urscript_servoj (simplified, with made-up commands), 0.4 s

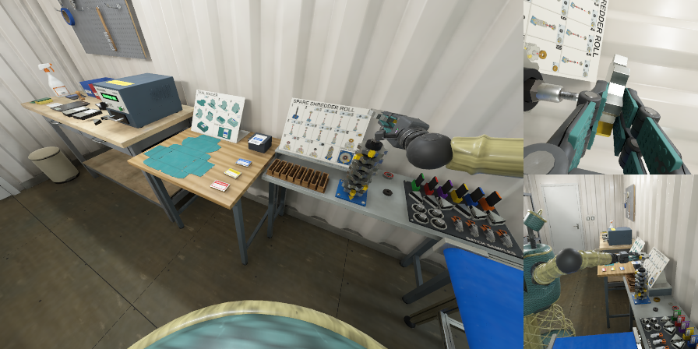R joints 158 61 21 130 8 52 30, 764 -373 367, 100 -6 -7, 6 -16 99, 18. Torso joints 556. Base. Camera 135 7 614, 76 8 -64, 11 -99 0
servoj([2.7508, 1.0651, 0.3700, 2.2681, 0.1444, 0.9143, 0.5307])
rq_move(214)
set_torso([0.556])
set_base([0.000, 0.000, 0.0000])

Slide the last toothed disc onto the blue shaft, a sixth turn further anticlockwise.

servoj([2.7121, 1.1356, 0.3228, 2.2924, -0.1106, 0.9449, 0.4848])
rq_move(255)
set_base([0.000, 0.000, 0.0001])
